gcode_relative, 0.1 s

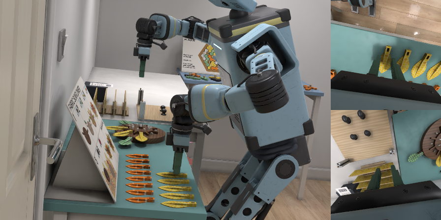R 404 -355 202, 0 0 -100, 1 100 0, 28. L 296 358 27, 1 0 -100, 3 100 0, 29. Base. Camera 513 1969 587, -10 -97 -22, -99 7 11

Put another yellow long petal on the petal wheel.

T2 G91 G1 X0.3 Y0.1 Z-2.8
